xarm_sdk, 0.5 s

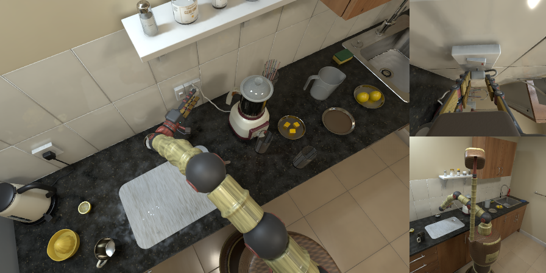R 852 189 191, 71 -70 -1, 1 0 100, 38. Base. Camera 226 237 1062, 42 -5 -90, -23 -97 -5
arm.set_servo_cartesian([852.0, 189.5, 190.6, 90.4, 0.5, 45.2])
arm.set_gripper_position(247)
base.move(0.0, 0.0, 0.0)

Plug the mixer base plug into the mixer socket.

arm.set_servo_cartesian([849.9, 190.0, 191.1, 91.9, 0.4, 45.2])
arm.set_gripper_position(0)
base.move(-0.1, 0.0, 0.0)
